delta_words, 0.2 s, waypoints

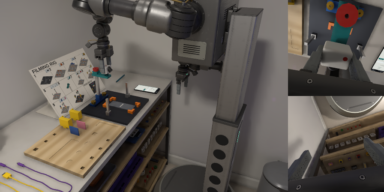R 234 677 1334, 0 100 0, -51 0 -86, 110. L -215 472 1178, 3 100 -9, 42 7 90, 49. Base. Camera 703, -1 48 88, 100 2 0

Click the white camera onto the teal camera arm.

R right 0 L down 5 tipaway 0 close 10 B500500500
